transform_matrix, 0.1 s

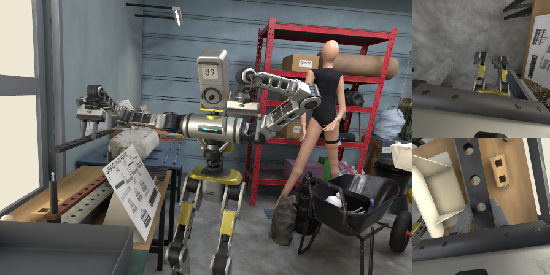R 365 -485 313, 33 9 -94, 26 -96 0, 38. L 357 188 398, 0 0 -100, 0 -100 0, 110. Base. Camera 1287 337 541, -94 -28 -17, -30 95 7
right matrix: 0.908 0.263 0.326 0.365 0.248 -0.965 0.088 -0.485 0.337 0.001 -0.941 0.313; gripper: 0.038
left matrix: 1.000 0.001 0.000 0.357 0.001 -1.000 0.000 0.188 0.000 0.000 -1.000 0.398; gripper: 0.110
base: 0.000 0.000 0.000

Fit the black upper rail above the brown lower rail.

right matrix: 0.910 0.255 0.326 0.406 0.240 -0.967 0.085 -0.452 0.337 0.001 -0.941 0.323; gripper: 0.000
